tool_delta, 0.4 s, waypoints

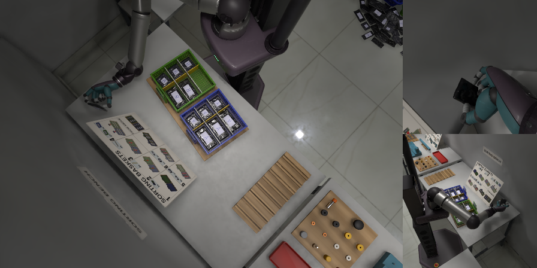R -447 1095 299, -20 1 -98, -98 0 20, 31, tips 15 15 109, 16 77 109, 6 45 62, -10 43 56, -22 42 51. Base. Camera 1972, 0 99 16, 100 0 0

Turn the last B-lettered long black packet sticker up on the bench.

R464501502500501500485t501510497i502491498m500500500r500500500l500500500 B500500500
